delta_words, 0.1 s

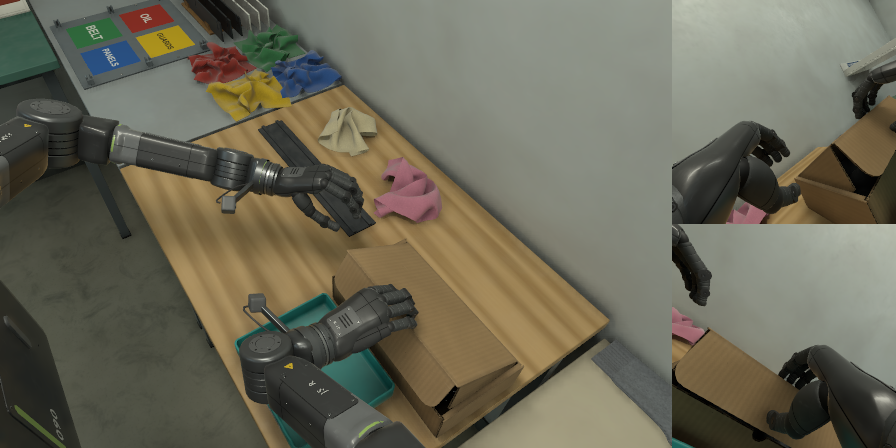R 80 705 419, 56 76 34, 64 -65 40, 45, tips 15 17 125, 21 77 126, 4 77 126, -12 76 122, -28 73 109. L 15 694 615, 69 66 -30, -70 72 0, 38, tips 15 -20 124, 21 -73 125, 4 -73 125, -12 -74 122, -27 -76 109. Base. Camera 841, 0 76 65, 100 0 0

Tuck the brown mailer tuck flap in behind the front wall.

R right 1 down 1 tipaway 1 tipright 1 close 3t500502500i500498500m500499500r500499500l500503500 L right 0 tipaway 0 close 1t500500500i500500500m500500500r500500500l500500500 B500500500
